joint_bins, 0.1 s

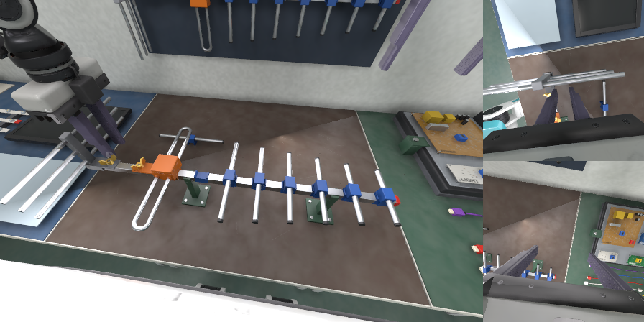R joints 120 32 -100 57 -72 109 -154, 550 -284 273, 0 0 -100, 0 -100 0, 128. L joints 121 70 -109 114 103 -96 132, 390 342 124, -1 1 -100, 100 0 -1, 30. Torso joints 271. Base. Head 8 52. Camera 145 11 434, 61 9 -78, 14 -99 0

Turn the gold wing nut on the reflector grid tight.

128 128 128 128 128 128 128 255 128 126 129 131 129 129 133 59 128 128 128 128 128 128
